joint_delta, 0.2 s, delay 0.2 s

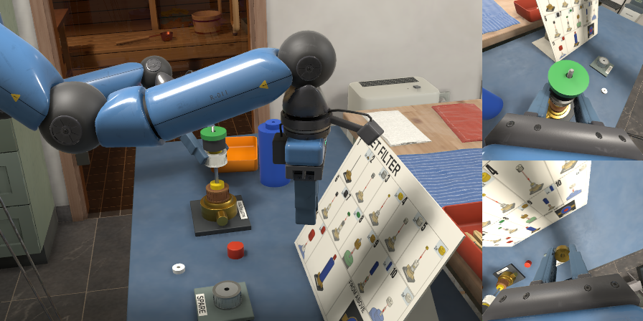R joints 4 40 68 0 -109 -170, 653 -260 237, 0 0 -100, -25 -97 0, 27. L joints 11 -3 101 47 -74 114, 521 145 153, 50 -61 -62, -78 -63 0, 45. Torso joints 845. Base. Camera 527 -1035 695, 4 90 -43, 100 -7 -5

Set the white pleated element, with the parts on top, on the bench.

R500500501500499500492 L501507578487441562494 B500500500
